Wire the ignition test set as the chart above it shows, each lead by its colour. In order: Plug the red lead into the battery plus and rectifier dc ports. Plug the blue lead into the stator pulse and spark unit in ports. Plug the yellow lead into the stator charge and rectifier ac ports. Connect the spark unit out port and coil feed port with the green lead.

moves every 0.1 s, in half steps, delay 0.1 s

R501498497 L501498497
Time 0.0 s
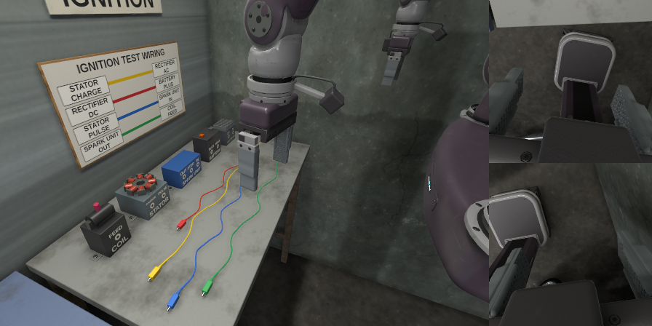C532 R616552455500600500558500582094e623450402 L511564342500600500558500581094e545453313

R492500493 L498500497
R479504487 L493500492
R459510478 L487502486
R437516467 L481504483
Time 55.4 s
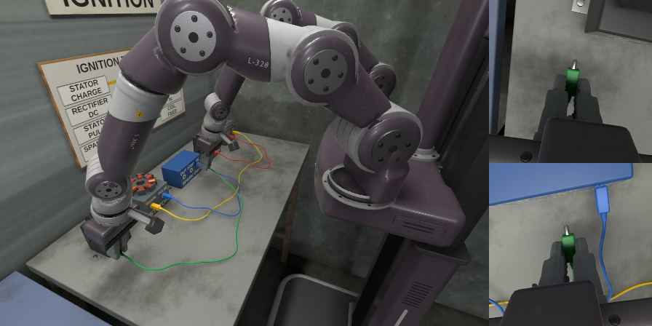C532 R468621432476597510538500593012e523508429 L430620344476597510538500593012e487510341

hold
hold
R501500502
hold
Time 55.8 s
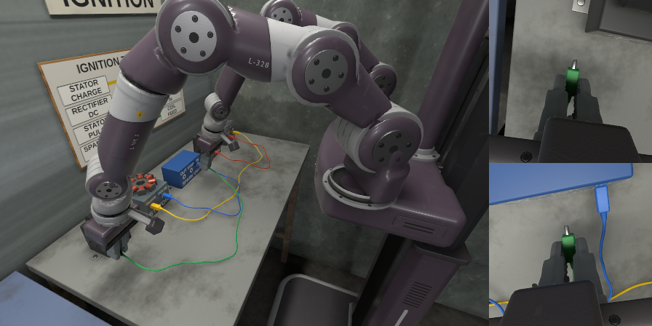C532 R468621432476597510538500593012e523508429 L430620344476597510538500593012e487510341

R503498503
hold
hold
hold
R495506489 L505504515
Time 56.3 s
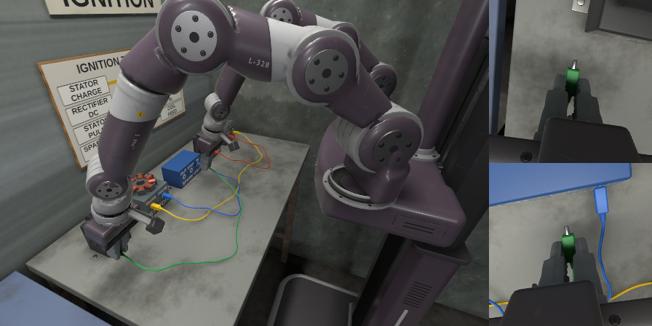C532 R468621432476597510538500593012e523508429 L430620344476597510538500593012e487510341

R484512476 L507512529
R477518467 L508518541
R474520464 L506520548500502500500
R472518469 L501516546
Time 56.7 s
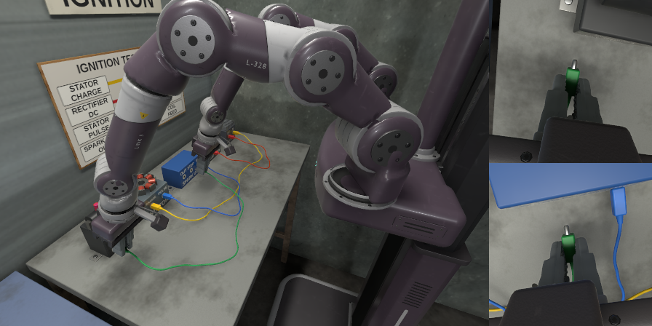C532 R464624426476597510538499593012e520514425 L431623351476597510538500593012e486512346

R473514481498500501500 L497512537
R475506495 L489506524
R478500505 L484500515
R484498509 L484498509
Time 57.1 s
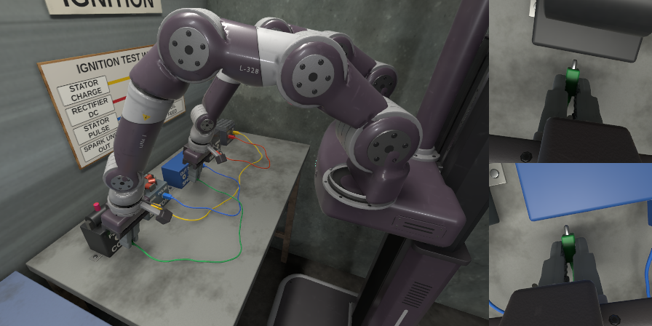C532 R458627423477597510538500593012e518519424 L429626357476597510539500592012e485515349

R488498508501500502500 L485496507
R486498509501500504500 L483496507501500504500
R480496510502500506500 L478496509502500508500
R472496513502500508500 L471496513
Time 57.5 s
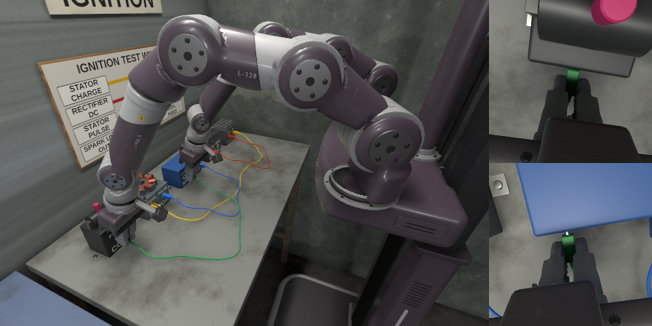C532 R456627424477597510538500593012e517521425 L428626358477597510539499592012e484516350

R467494514 L465496515501500510500
R461492516503500510500 L461496516
R459490517504500511500 L457496517504500511500
R459490517 L457496517
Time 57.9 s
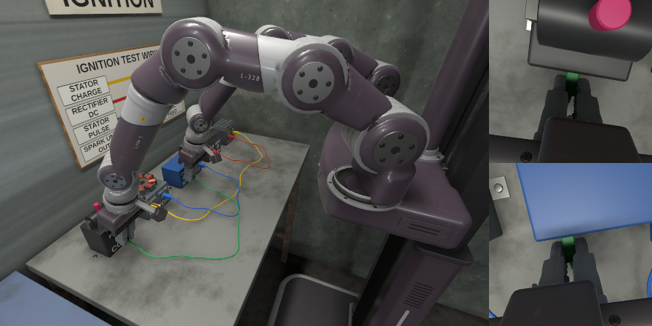C532 R455628424477597510537499593012e516524425 L427626358477597510538500592012e483518350

R461490516
hold
hold
R476492511502502508500 L476496510502498508500
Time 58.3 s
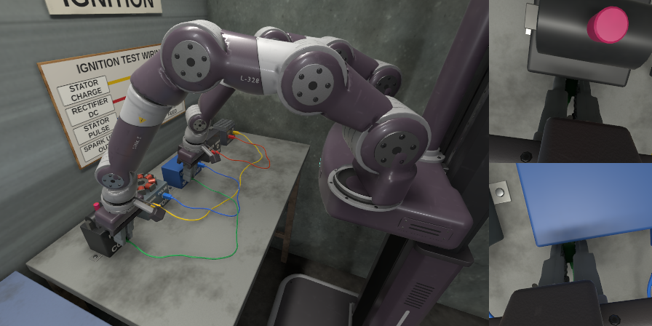C532 R454628425476597510538499593012e516524425 L426626359476596511539499592012e483518350

R487494506500502506500 L487498506500498506500
R499498502499502504500 L498498501499500502500
R508500498500502500500 L508500498500500500500
R510500499 L508500498
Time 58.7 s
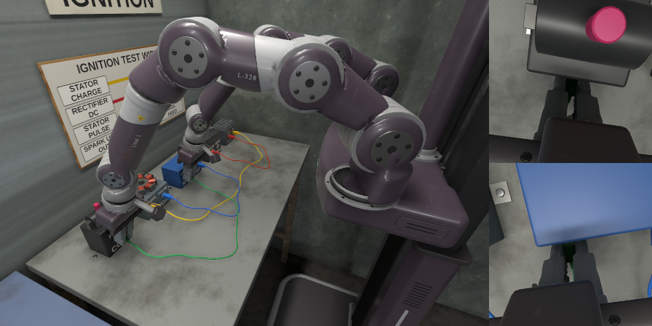C532 R454628425476596510538500593012e517522425 L426626359476597510539500592012e484516350

R508500500500500500500
L508500500
hold
R504496501500500500500 L504496501500500500500 B500500500
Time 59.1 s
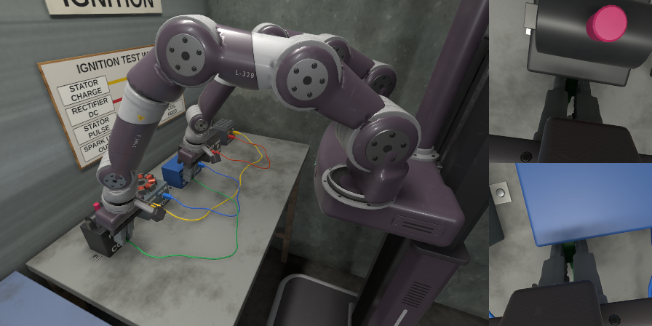C532 R454628425475596510538500592012e517521425 L426626359475596510539500592012e484516350

hold
hold
hold
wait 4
R504498501500500500515 L504496501500500500515
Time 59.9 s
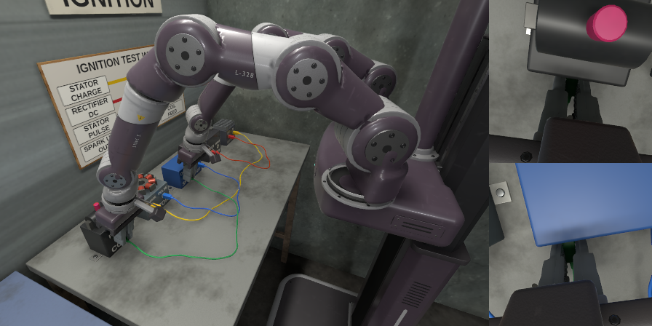C532 R454628425475596510538500592012e517521425 L426626359476596510539500592012e484516350

hold
hold
hold
hold
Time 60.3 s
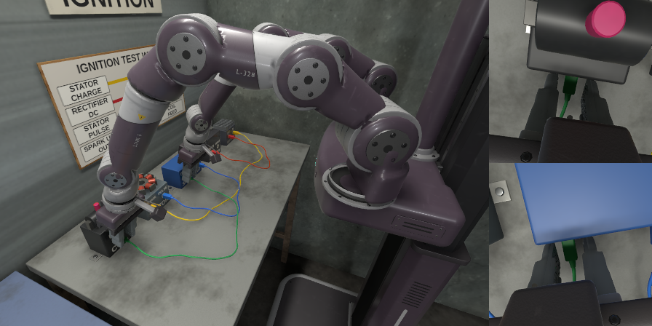C532 R455628425476596510538500592027e517521425 L426625359476596510539500592027e484516350

R508488498 L506490498
R517474495499500498508 L517474493498500499508
R533452492 L530452482497500497500
R550434493498500494518 L540432473498500494518
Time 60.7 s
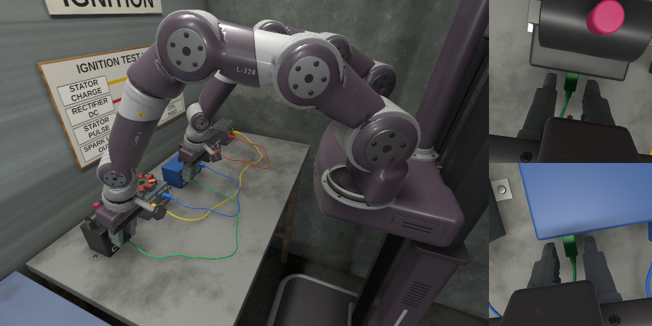C532 R456625424476597510538500592035e518519425 L427624358476597510539500592035e485513350

R566428496495500491500 L550428459497500490500
R580436503493500485507 L557434447494500487507
R577450506495500485500 L551450447494500487500
R557466503496500489500 L538464461496500489500
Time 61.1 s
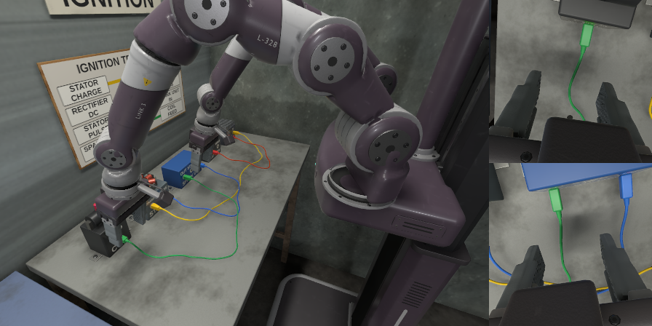C532 R470610423483598507538500593060e528500426 L438608348483598507539500592060e494498344

R534480502498500492500 L522480476498500492500
L510490491
hold
L502498501
